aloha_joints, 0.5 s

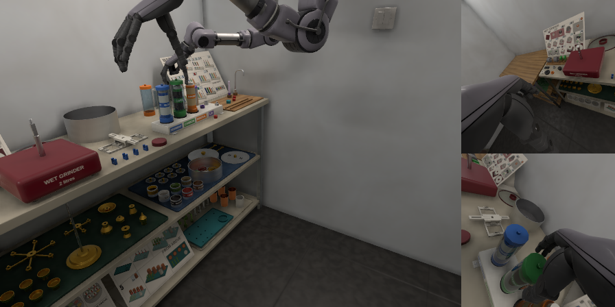R joints -13 13 107 -6 -61 31, 409 -377 1019, -1 -1 -100, 92 -39 0, 72, tips 14 3 124, 24 90 125, 5 90 125, -11 40 65, -27 38 59. L joints 19 3 107 3 -89 1, 553 286 1184, 0 0 -100, -100 0 0, 96, tips 15 12 123, 26 -105 124, 5 -106 125, -16 -106 122, -40 -102 103. Torso joints 716. Base. Camera 609 890 1252, -30 -86 -42, -94 34 -3
[0.329, 0.053, 1.866, 0.052, -1.549, 0.017, 1.00, 0.015, 0.012, 0.123, 0.026, -0.105, 0.124, 0.005, -0.106, 0.125, -0.016, -0.106, 0.122, -0.040, -0.102, 0.103, -0.221, 0.231, 1.861, -0.100, -1.071, 0.533, 0.75, 0.014, 0.003, 0.124, 0.024, 0.090, 0.125, 0.005, 0.090, 0.125, -0.011, 0.040, 0.065, -0.027, 0.038, 0.059, 0.716, 0.000, 0.000, 0.000]

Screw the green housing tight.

[0.329, 0.054, 1.865, 0.051, -1.548, 0.017, 1.00, 0.015, 0.012, 0.123, 0.026, -0.105, 0.124, 0.005, -0.106, 0.125, -0.016, -0.106, 0.122, -0.040, -0.102, 0.103, -0.176, 0.609, 1.814, 0.958, -1.053, -0.640, 0.75, 0.015, 0.003, 0.124, 0.025, 0.090, 0.125, 0.005, 0.090, 0.125, -0.012, 0.040, 0.065, -0.027, 0.038, 0.059, 0.716, 0.000, 0.000, 0.000]
